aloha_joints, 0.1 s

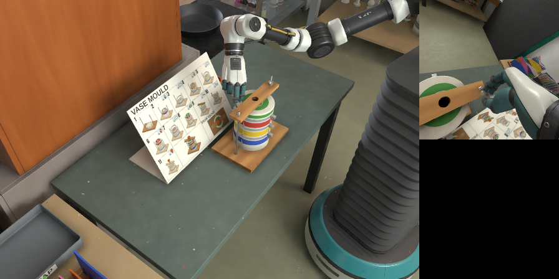R joints 48 32 68 58 -98 -57, 573 -393 267, 5 -1 -100, 57 82 2, 9, tips 16 34 124, 24 57 125, 6 58 125, -10 43 56, -22 42 51. Torso joints 444. Base. Camera 1290 367 1148, -43 -54 -72, -79 62 0
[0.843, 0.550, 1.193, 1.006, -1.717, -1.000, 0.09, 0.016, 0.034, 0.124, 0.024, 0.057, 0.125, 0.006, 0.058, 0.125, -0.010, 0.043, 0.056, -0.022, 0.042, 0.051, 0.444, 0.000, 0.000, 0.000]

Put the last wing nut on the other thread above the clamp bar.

[0.911, 0.468, 1.080, 0.939, -1.751, -1.070, 0.00, 0.018, 0.046, 0.120, 0.022, 0.049, 0.123, 0.006, 0.053, 0.123, -0.010, 0.044, 0.056, -0.021, 0.041, 0.051, 0.444, 0.000, 0.000, 0.000]
